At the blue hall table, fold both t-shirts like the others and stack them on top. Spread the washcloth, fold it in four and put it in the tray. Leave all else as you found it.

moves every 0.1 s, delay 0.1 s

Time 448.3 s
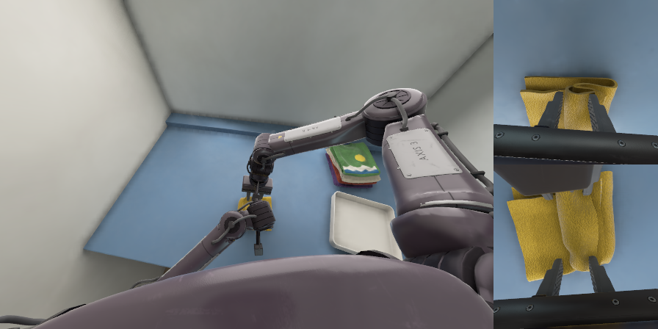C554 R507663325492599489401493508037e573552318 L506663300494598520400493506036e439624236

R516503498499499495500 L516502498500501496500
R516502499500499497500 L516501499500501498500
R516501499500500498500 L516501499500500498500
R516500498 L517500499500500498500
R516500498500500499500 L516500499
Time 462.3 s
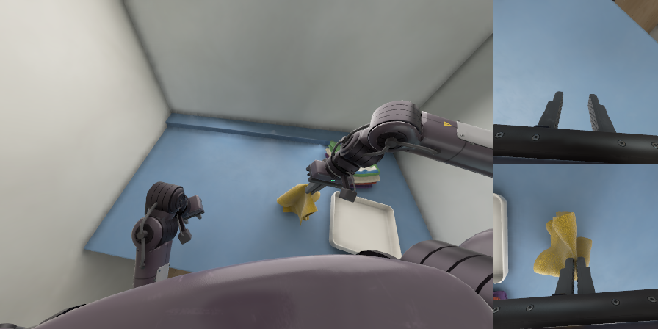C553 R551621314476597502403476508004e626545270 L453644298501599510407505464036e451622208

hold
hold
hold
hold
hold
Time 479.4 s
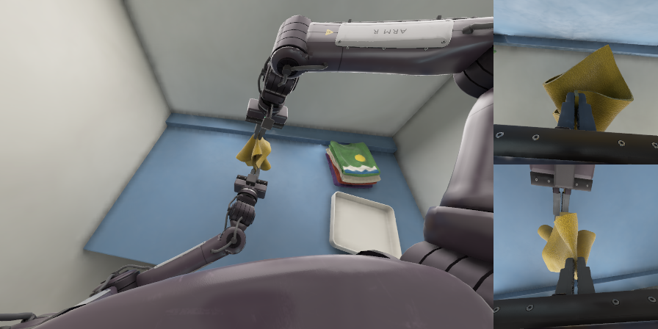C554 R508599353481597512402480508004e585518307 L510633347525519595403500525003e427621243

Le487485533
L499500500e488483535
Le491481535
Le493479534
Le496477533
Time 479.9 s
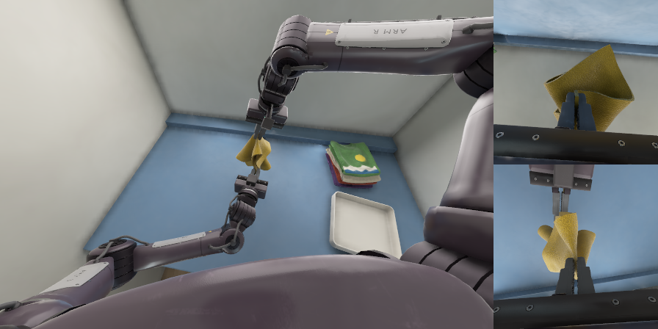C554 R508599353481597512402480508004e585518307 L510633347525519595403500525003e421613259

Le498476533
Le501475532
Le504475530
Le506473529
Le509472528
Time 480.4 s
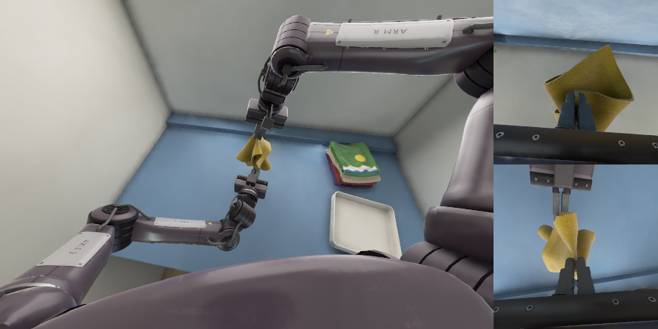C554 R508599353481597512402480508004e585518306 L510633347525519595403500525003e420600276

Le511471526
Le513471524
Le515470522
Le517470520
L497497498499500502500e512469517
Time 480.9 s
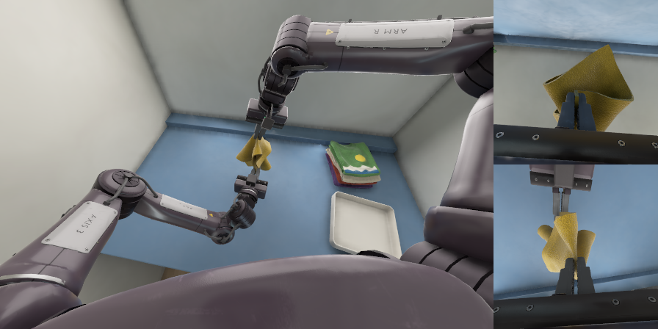C554 R508599353481597512402480508004e585518306 L510633347525519595403500525003e427584291

R502497498500500502500 L490491497496501506500e487470509
R503495498500500503500 L483484496492502510500e460474498
R503495497500500503500 L481480495491503511500
R503495497501500502500 L482479495491504511500
R504495498501499503500 L483479496490504512500
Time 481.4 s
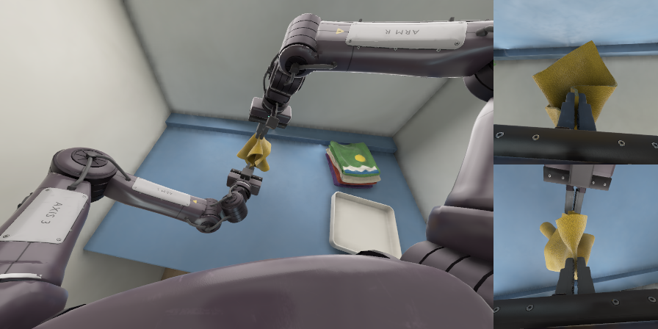C554 R510598352477597512403476508004e588519305 L503627346524533591405489529003e417569293

R503495498500499503500 L484480496490504512500
R502496497500500503500 L485482496492504511500
R502497498 L487484496493504510500
R502497498500500502500 L490484497493504510500e500540475
R501496497500500503500 L490484498493504511500e515545481
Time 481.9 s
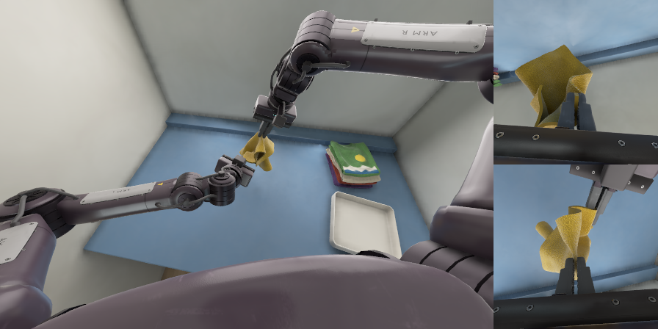C554 R512596352473596512404472507004e593520303 L496617344522552583411476539003e397580276

R500496497500501503500 L490483499494504510500e529548485
R500496498500502503500 L490484499495504510500e539545491
R500496498499502503500 L491485499496505509500e545532500
R500497497499502503500 L497483498497506508500e537510516
R499498497500502502500 L511482497500508505500e507470535
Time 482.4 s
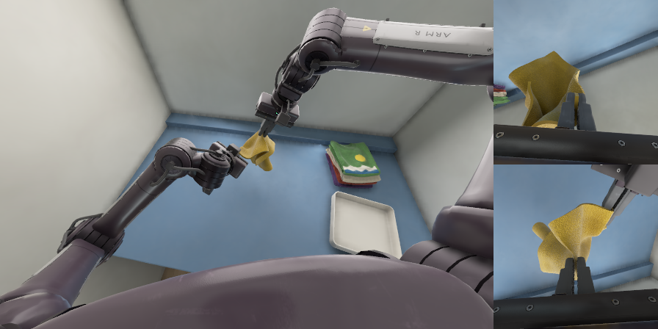C554 R512594351468594512406467509004e596521301 L491608344519563575420466549003e412602269

R499498498500501502500 L513486497500507503500e479434543
L496496498497502504500e467417537
R499498498500501501500 L481500500495499505500e472424522
R499498497 L483498500496499504500e485454510
R499498497500501501500 L492494498497501503500e496478505
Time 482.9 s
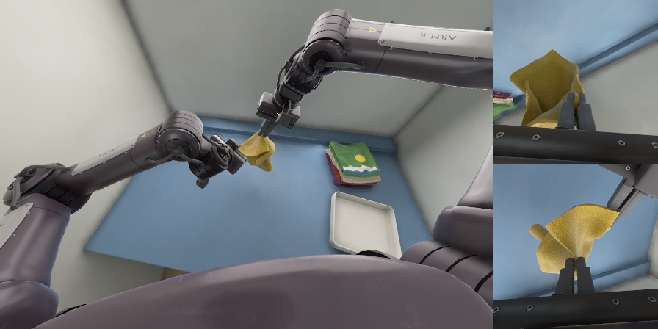C554 R512593351466593512407465511004e598522300 L489605343518567572425462554003e405572285

R500498498500501501500 L497493498498502504500e500488505
R500497498500502502500 L497490499498504506500e501482505
R499496497499503504500 L494484498496506509500e500464507
R499496495499503504500 L492479497494508511500e500449506
R500495495499503504500 L492477496494508512500e501447503
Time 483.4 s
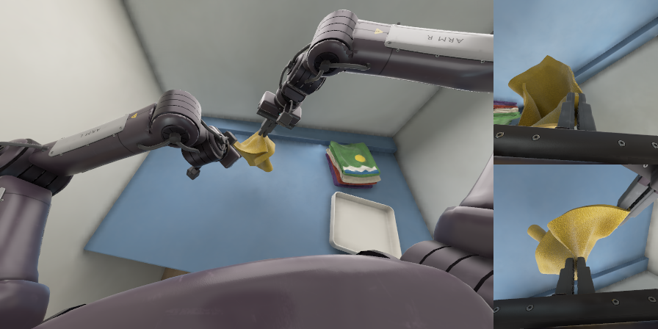C554 R512592350463592512409461515004e600523299 L486599343515574566434457562003e404559289

R499494495499503505500e505503496 L492477497494508512500e503451501
R498494495499503505500e505507495 L494477497494509511500e506455498
R499494495499504504500 L495477497494509511500e508462496
R498490497498505505500 L497475498494510510500e508465495
R497492495497505505500 L498476498495511510500e508469494
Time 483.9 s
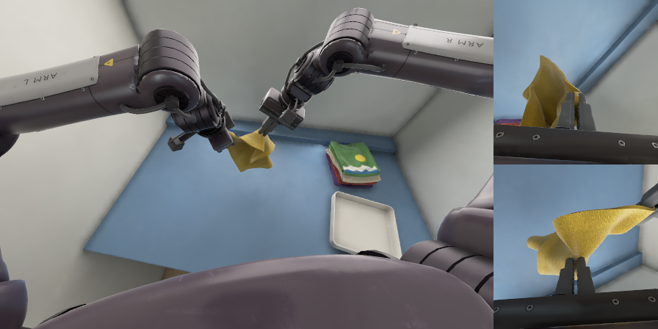C554 R511589348456589513414454522004e604524296 L483586342508583555456453577003e406532288

R497491495498505505500 L497476499495511510500e509471494
R497489495498506505500 L497476499495511509500e511472493
R497489495497506505500 L498475499495511509500e512472492
R497491496498504504500 L498480499496509507500e511479494
L499490499e506490497
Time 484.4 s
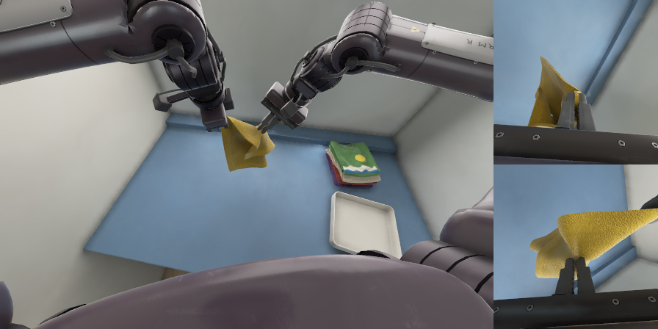C554 R510584346449585514421448533004e607526294 L482573342503589546481456588003e411515284

hold
hold
hold
hold
hold
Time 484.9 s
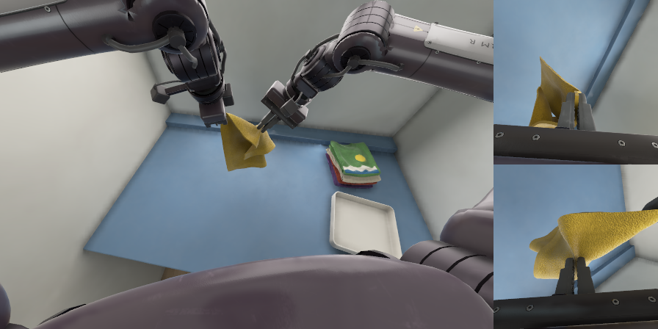C554 R510584346449585514422447533004e608526293 L482572342503589545483457588003e413512283

R499499497
hold
hold
hold
hold
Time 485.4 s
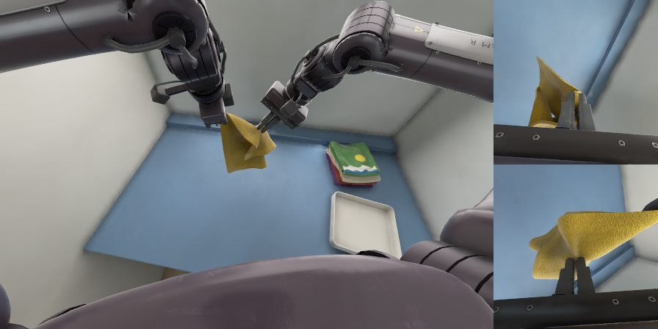C554 R510584346449585514422447533004e608526293 L482572342503589545483456588003e413512283

hold
R499499498500500500532
hold
hold
hold
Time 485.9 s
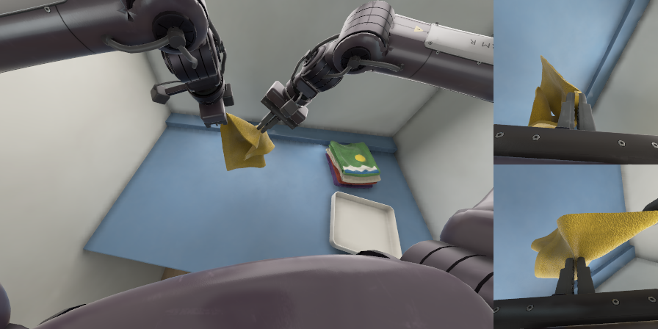C554 R510584346449585514422447533004e608526293 L482572342503589545483456588003e413512283

hold
hold
hold
hold
hold
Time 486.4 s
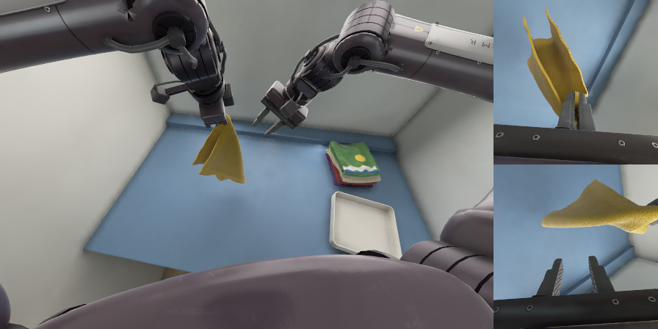C554 R510583346449585514422447533036e608526293 L482572342503589545483457588003e413512283

hold
hold
hold
hold
R509487497497505503500
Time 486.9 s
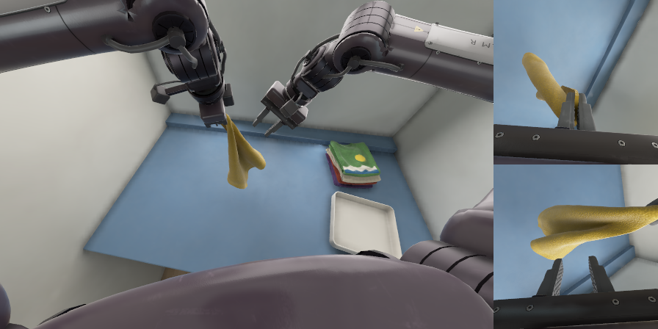C554 R510584346449585514422447533036e608526293 L482572342503589545483456588003e413512283

R518477495494511506500
R521481493492512507500
R520492492491511508500
R519500493491510508500
R518503494491510508500
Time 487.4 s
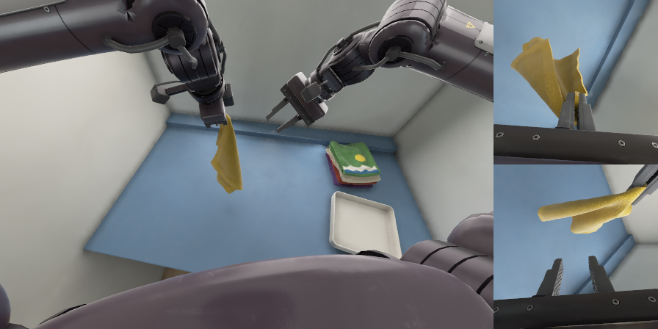C554 R519577344441580513437444554036e615531286 L482572342503589545483456588003e412512284

R518504495491510508500
R518506494491510509500
R517507493491510509500
R516507493491510508500
R514509493491510508500
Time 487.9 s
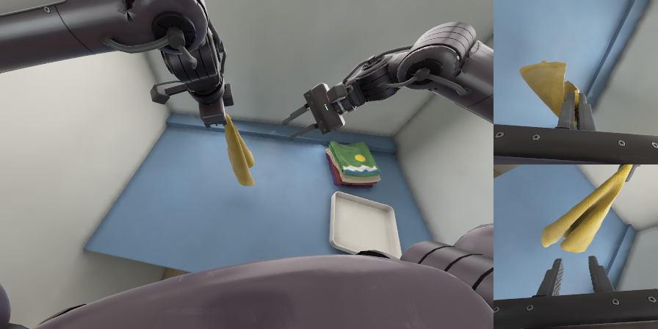C554 R530580341431572512458447574036e624541274 L482572342503589545483457588003e412512283

R511510493491510509500
R508510493491510509500
R505510493491510508500
R502510492492511508500
R499510492494512509500
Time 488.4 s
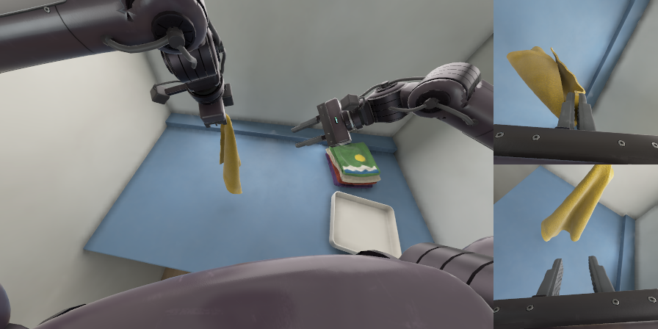C554 R535586338423562515482456588036e628548263 L482572342503589545483457588003e412512283

R498512491495512510500
R498514491495511510500
R498515492495511510500
R498517492495512509500e500512479
R498519491495512509500
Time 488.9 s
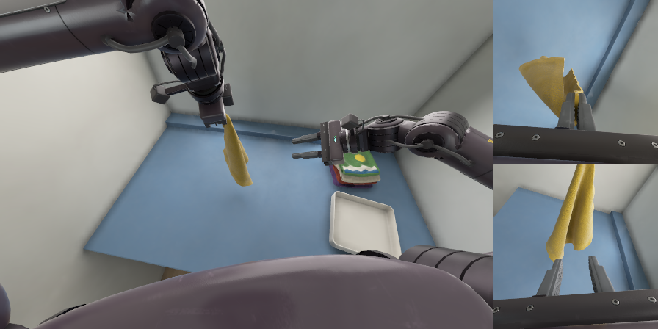C554 R534594334417550527510466593036e630554250 L482572343503589545483456588003e412513284

R497519490495512510500
R496521489495512510500
R495521489495512509500
R495523489495512509500e500493493
R495525489495512510500e501487503
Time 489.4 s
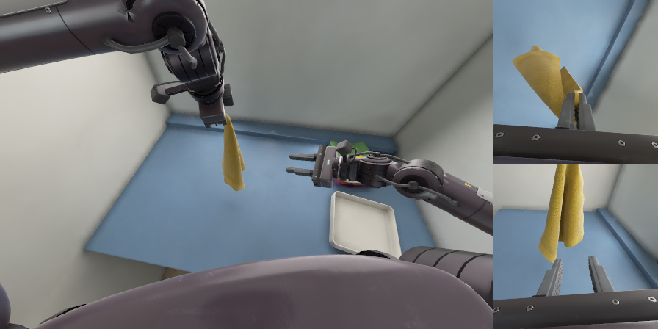C553 R533606330417538542536479591036e629559238 L482572343503589545483456588003e412513284

R493526488495511510500e502487513
R491527488495512509500e503488525
R490527488495512509500e501492538
R490526489495511509500e498500546
R494516493497507506500e498502533
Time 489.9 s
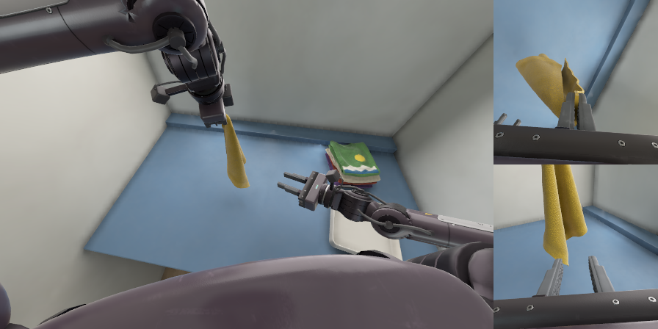C553 R529621324422529556557497582036e630553247 L482572343503589545483456588003e412513284

hold
hold
hold
hold
hold
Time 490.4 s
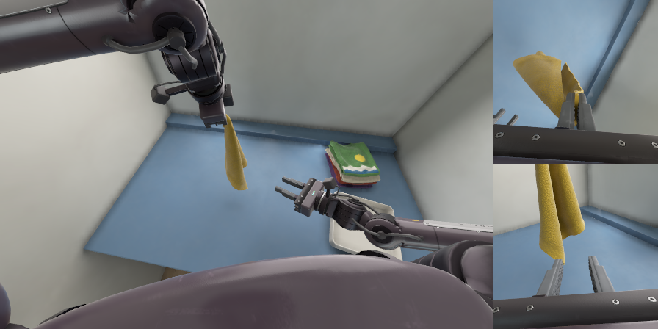C553 R528624323423527558561501579036e629553255 L482572343503589545483456588003e412513284

hold
R499499500
hold
hold
hold
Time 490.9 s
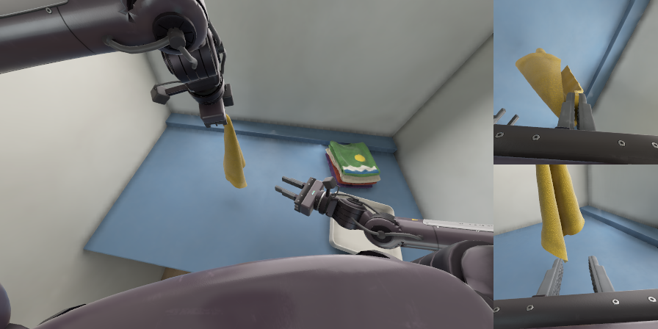C554 R528624323423527558561500579036e629553255 L482572343503589545483457588003e412513284

hold
hold
hold
hold
hold
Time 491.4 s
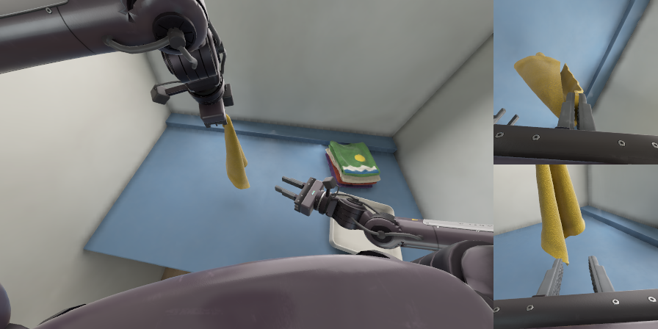C554 R528624323423527558561500579036e629553255 L482572343503589545483457588003e412513284

hold
hold
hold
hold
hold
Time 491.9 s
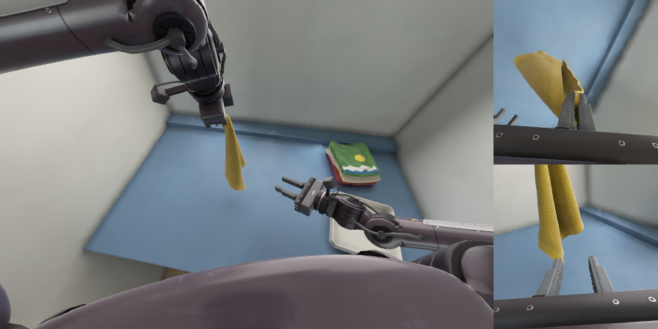C554 R528624323423527558561500579036e629553255 L482572343503589545483456588003e412513284

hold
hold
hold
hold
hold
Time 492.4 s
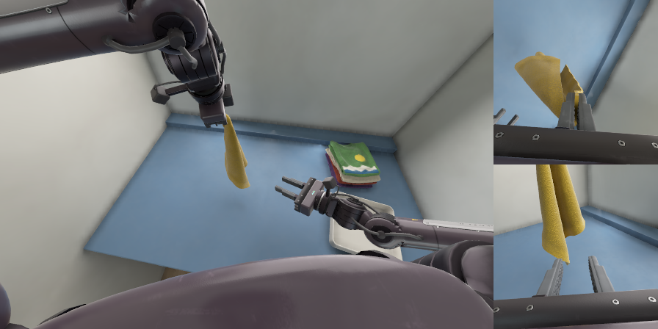C554 R528624323423527558561500579036e629553255 L482572343503589545483456588003e412513284

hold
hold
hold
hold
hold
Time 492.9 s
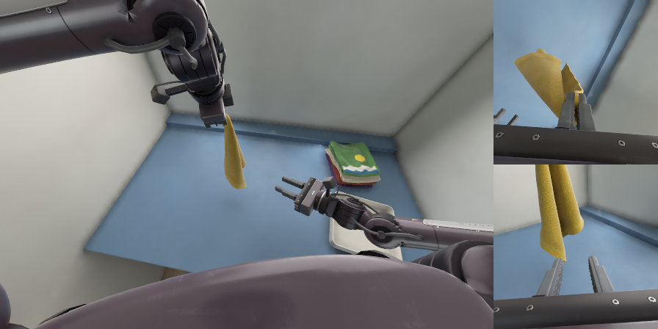C554 R528624323423527558561500579036e629553255 L482572343503589545483456588003e412513284

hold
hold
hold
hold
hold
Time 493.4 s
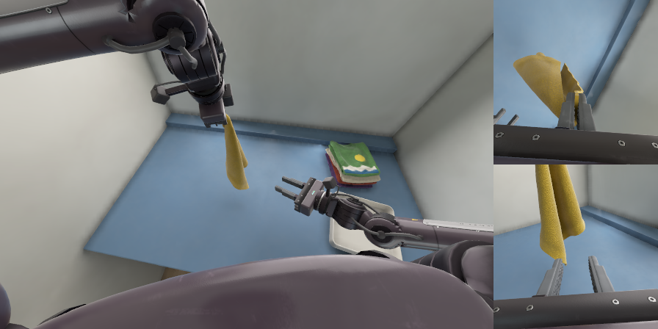C554 R528624323423527558561500579036e629553255 L482572343503589545483456588003e412513284

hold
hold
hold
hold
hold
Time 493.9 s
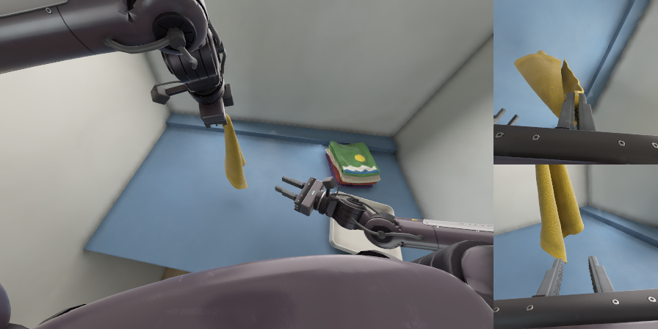C554 R528624323423527558561500579036e629553255 L482572343503589545483456588003e412513284

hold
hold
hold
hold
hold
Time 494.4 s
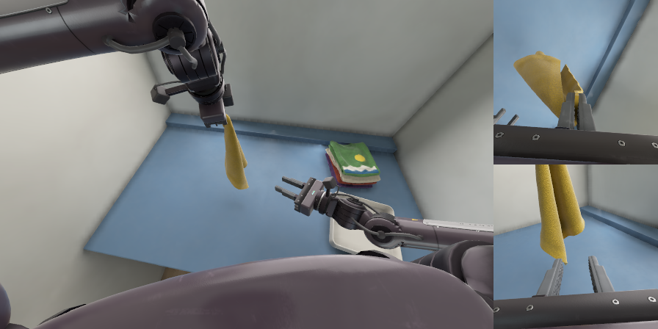C554 R528624323423527558561500579036e629553255 L482572343503589545483456588003e412513284

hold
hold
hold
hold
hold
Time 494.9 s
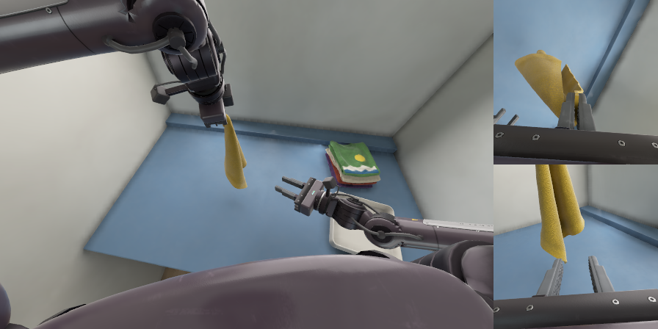C554 R528624323423527558561500579036e629553255 L482572343503589545483456588003e412513284

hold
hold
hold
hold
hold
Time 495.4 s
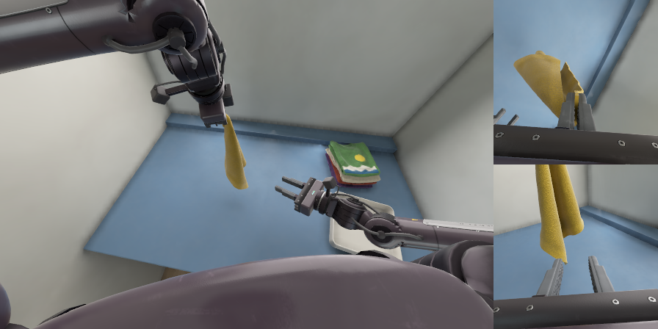C554 R528624323423527558561500579036e629553255 L482572343503589545483456588003e412513284

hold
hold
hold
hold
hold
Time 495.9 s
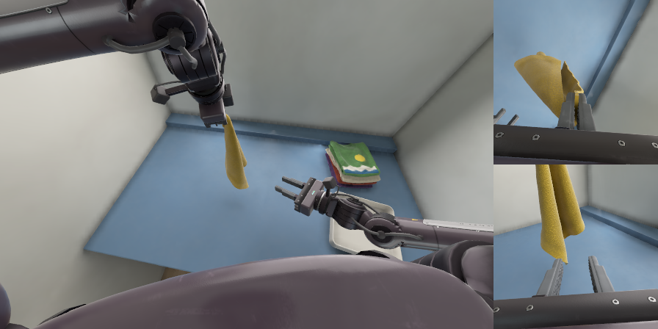C554 R528624323423527558561500579036e629553255 L482572343503589545483456588003e412513284

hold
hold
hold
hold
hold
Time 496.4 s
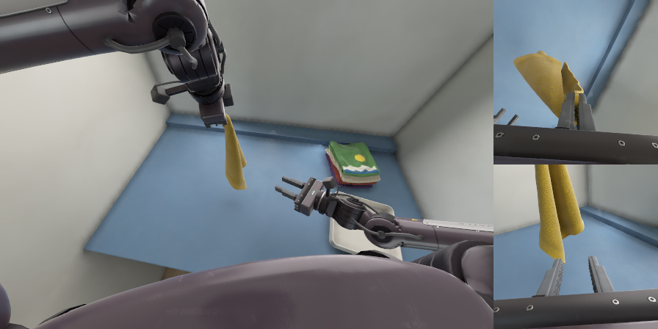C554 R528624323423527558561500579036e629553255 L482572343503589545483456588003e412513284

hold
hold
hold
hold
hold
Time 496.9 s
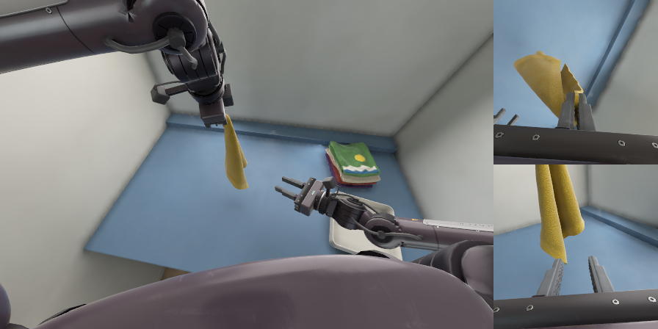C554 R528624323423527558561500579036e629553255 L482572343503589545483456588003e412513284

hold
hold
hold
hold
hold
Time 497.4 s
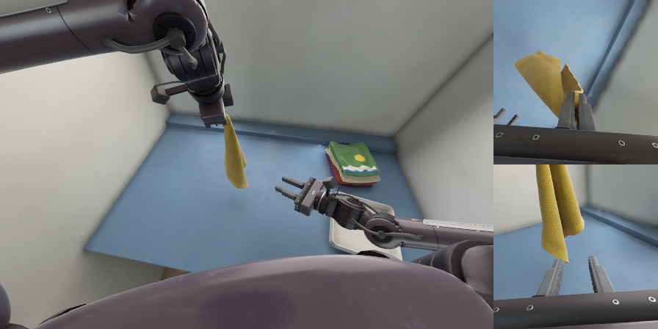C554 R528624323423527558561500579036e629553255 L482572343503589545483456588003e412513284

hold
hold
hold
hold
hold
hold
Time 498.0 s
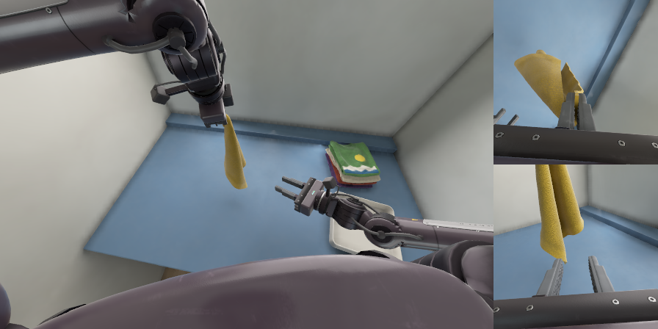C554 R528624323423527558561500579036e629553255 L482572343503589545483456588003e412513284

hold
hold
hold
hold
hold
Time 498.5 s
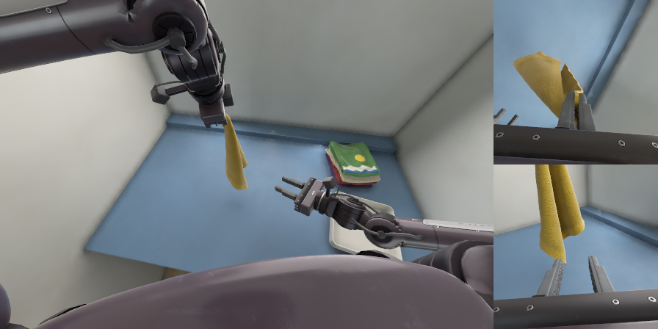C554 R528624323423527558561500579036e629553255 L482572343503589545483456588003e412513284

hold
L499500500501504505500e508492499
L498499502501508510500e515483496
L498498503501509511500e518480494
L498498502501508511500e517481493
L497499502502508511500e518482493
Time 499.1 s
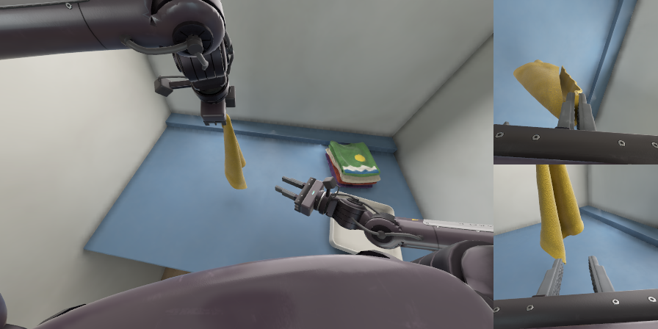C554 R528624323423527558561500579036e629553255 L481572344496589545498454589003e417507282

L497499503502509511500e518483492
L497498503501509511500e519484492
L497498502501509511500e519484492
L498499502501509510500e520484491
L498499502502509510500e521485490
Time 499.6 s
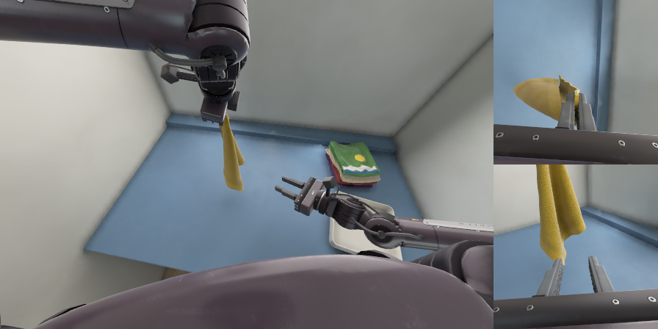C554 R528624323423527558561500579036e629553255 L480572346485586549523455586003e427497277

L498498502502508511500e522487490
L498498502501508511500e522489490
L498498503501509511500
L497498503502509511500
L497499503502508510500
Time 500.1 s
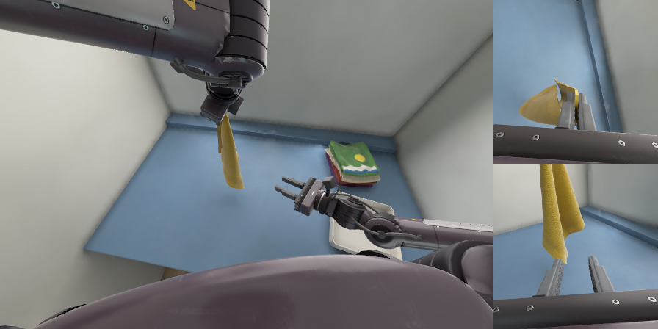C553 R528624323423527558561500579036e629553255 L480571349476581554545460580003e437490272

L497499502501508511500
L498498502501509511500
L498499502501509511500
L497499503502509511500e513497497
L497498503502509511500
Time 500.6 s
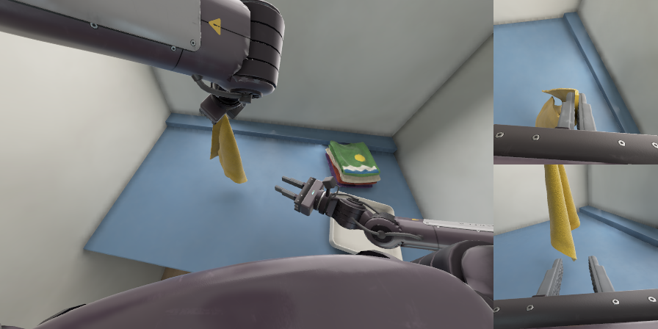C554 R528623323423527558561500579036e629553255 L479571351469574560565470570003e443489271

L498498502501508510500
L498499502501508510500e507503502
L498499503501509511500
L498499503502509511500
L498498502502509511500
